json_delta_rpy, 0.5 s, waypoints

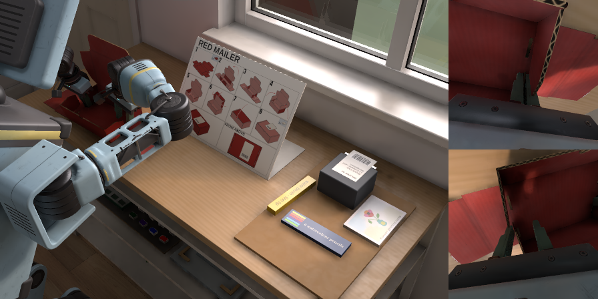R 554 8 53, 9 22 -97, 10 97 23, 37. L 589 216 17, 28 -3 -96, 12 99 0, 3. Base. Camera -374 -970 1009, 65 41 -64, 54 -84 0

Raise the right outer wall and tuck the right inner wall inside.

{"right": {"position": {"x": 0.9, "y": -8.9, "z": -26.0}, "rotation": {"roll": -20.7, "pitch": 2.4, "yaw": -1.2}, "grip": 0.22}, "left": {"position": {"x": 1.6, "y": 0.4, "z": -18.9}, "rotation": {"roll": 0.1, "pitch": 0.8, "yaw": -0.3}, "grip": 0.03}, "base": {"forward": -0.5, "left": -0.2, "turn_left": 0.0}}
